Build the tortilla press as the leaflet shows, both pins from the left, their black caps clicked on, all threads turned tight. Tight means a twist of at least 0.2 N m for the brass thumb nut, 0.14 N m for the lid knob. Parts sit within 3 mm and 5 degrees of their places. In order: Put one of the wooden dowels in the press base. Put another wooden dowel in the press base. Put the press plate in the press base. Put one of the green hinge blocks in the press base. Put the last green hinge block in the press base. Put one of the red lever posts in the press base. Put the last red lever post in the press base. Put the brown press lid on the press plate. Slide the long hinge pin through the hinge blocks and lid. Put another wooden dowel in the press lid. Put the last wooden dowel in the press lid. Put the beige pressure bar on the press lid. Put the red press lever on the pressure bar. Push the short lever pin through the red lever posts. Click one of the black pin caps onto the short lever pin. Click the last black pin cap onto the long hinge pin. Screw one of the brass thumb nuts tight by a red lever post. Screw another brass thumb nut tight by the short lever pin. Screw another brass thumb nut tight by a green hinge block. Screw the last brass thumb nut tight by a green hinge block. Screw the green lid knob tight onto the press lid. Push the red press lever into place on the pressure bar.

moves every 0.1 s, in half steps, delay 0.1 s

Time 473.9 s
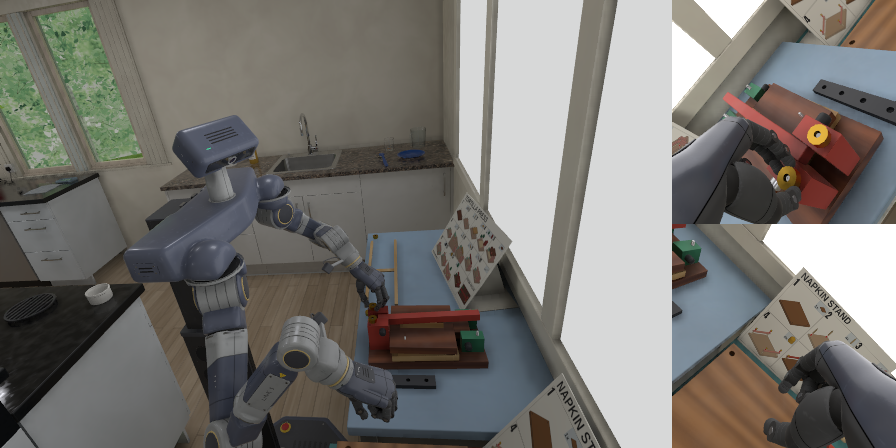C526 R500663372500600500600500505018t515524625i516569625m507544574r490540566l478539559e427672369 L503689486500600500414500551019t515468624i523435625m506434625r490460563l479461557e464667570

L500500506501600501500r500500497l501499498
L502500504500604500500t498493498i500503499l501499498e519434538
L501500501497604500500t496493497i499506498m500504498r500500497l500500498
L500498500497606500500i499508498r500499497l500500498
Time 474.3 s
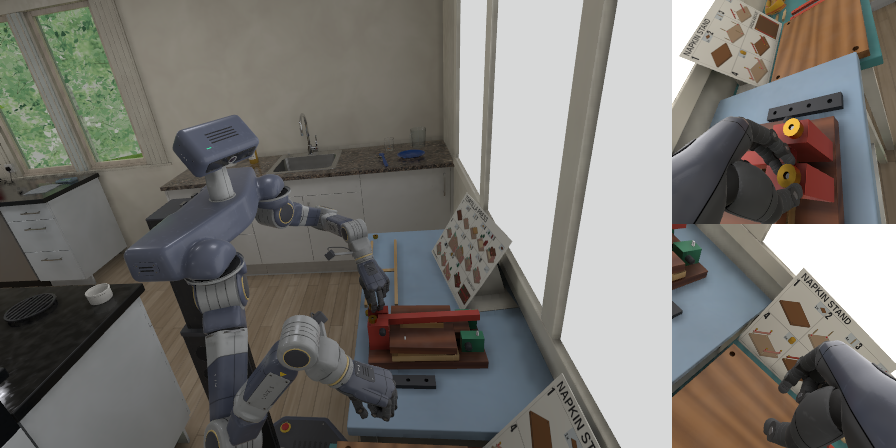C526 R500663373500600500600500505018t515524625i516569625m507544574r490540566l478539559e427672369 L504689487500600502468498595018t518466624i524432625m506434625r490460560l479460555e466654580

L499498499497608500500t497494498i499507499l500500498
L500498500497610500500t496493498r500499498l500499498
L500498500500612500500i500505499m500503499l500499498
L499498499500612500500r500499499e587468429
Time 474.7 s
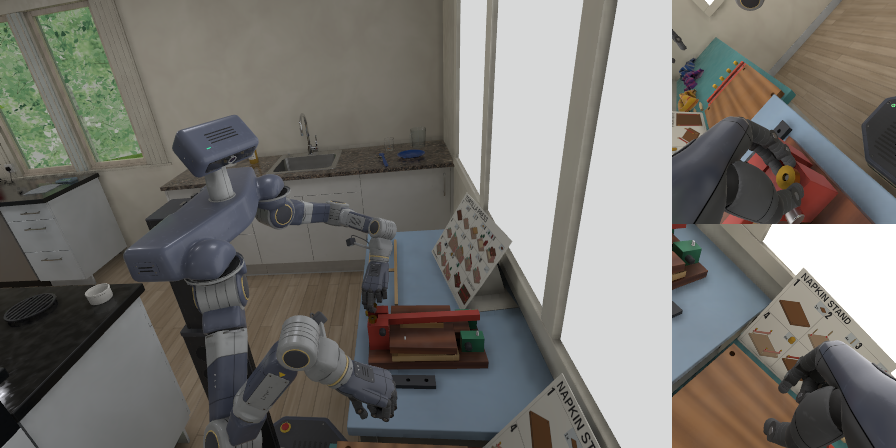C526 R500663372500600500600500505018t515524625i516569625m507544574r490540566l478539559e427672369 L504689486500600500546500589018t519467623i524435625m506434624r490459557l479459552e479648575

L501498499500612500500t497495499i500501500m500502500
L501498499500612500500t499500500i500499500m500501500r500500501l500500501e574464413
L500498497500578500500t498502500i500497500m500499500r500501501e554452441
L500500497500492500500i500498500e506470508
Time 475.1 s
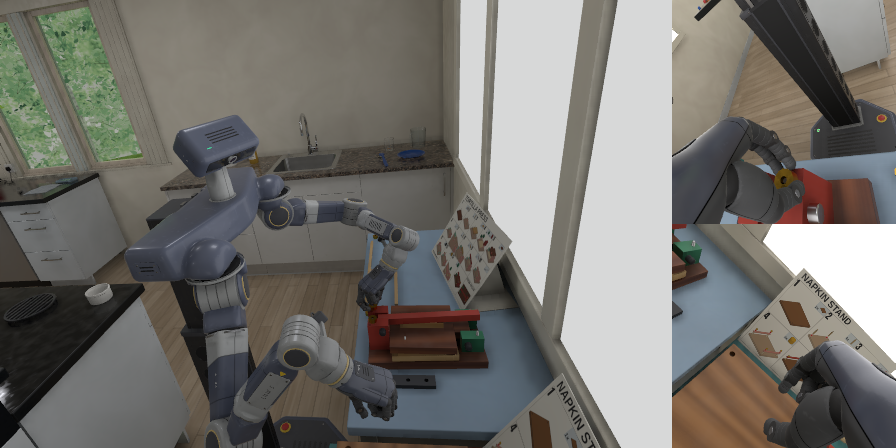C526 R500663373500600500600500505018t515524625i516569625m507544574r490540566l478539559e427672369 L504689486499600500596501528016t523465623i524436625m506433625r490459557l478459552e495641559

L497500500501420499500e458514562
L496500504501392499500
L496500504499388499500m500502500
L496500504499388499500e418522571
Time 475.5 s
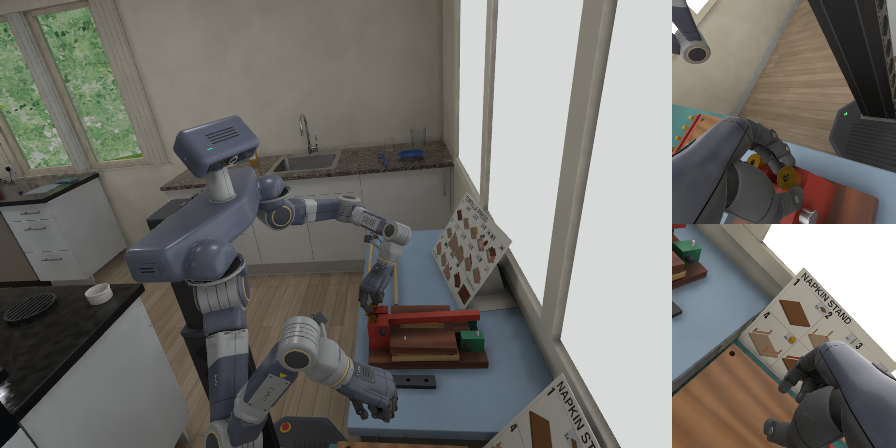C526 R500663372500600500600500505018t515524625i516569625m507544574r490540566l478539559e427672369 L504689486500600501559500581021t518469624i524434625m505433625r491460558l478459552e485643571

L497498503500390500500m500502500
L499498501500392500500m500503499
L497500500500396500500e428552520
L496500502500398500500m500503499e438572496
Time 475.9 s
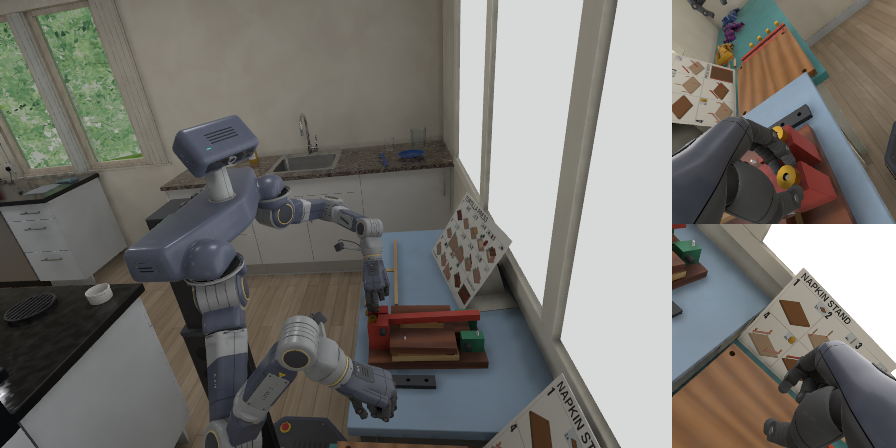C526 R500663372500600500600500505018t515524625i516569625m507544574r490540566l478539559e427672369 L504689486500600501491499600020t518468624i524433625m505433625r491460558l478459552e473645581

L499500501500400500500t497503501i500502500m501500500r500500508l501502507
L499500501501400499500i500504500m501500500
L499498501501398499500t498499500i499501500m501501500
L501498501499428499500t499493498i499503499m500503499r499500500l500499500
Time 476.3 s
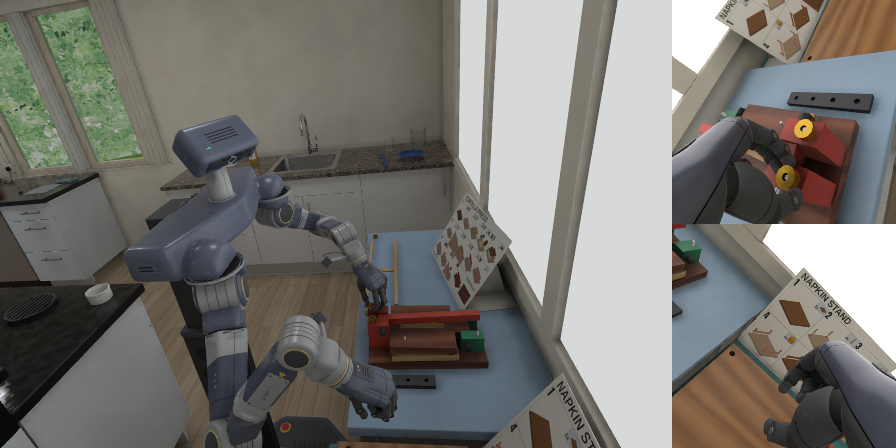C526 R500663372500600500600500505018t515524625i516569625m507544574r490540566l478539559e427672369 L503689486499600500420499560022t516470624i524434626m507432625r491460565l479461559e464663574

Lt500489497i499504498m500505498r499500497l500500497
L500500506501530499500t500493498i500503499
L500500506503578500500m500504499r500500497l501500498
L500500506501598501500t499493498i499504499r500500497l501499498
